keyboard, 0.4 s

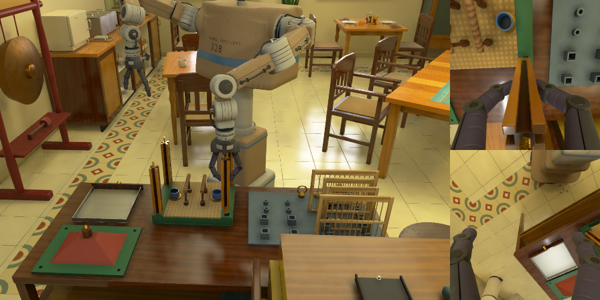R -378 525 1548, 0 100 1, 78 0 -62, 126, tips 0 -74 146, 0 74 147. L -3 662 1065, 1 100 0, 100 -1 -7, 18, tips 0 17 146, 0 -18 146. Base. Camera 854, 0 47 88, 100 1 0

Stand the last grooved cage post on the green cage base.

L> d3 f2 x14
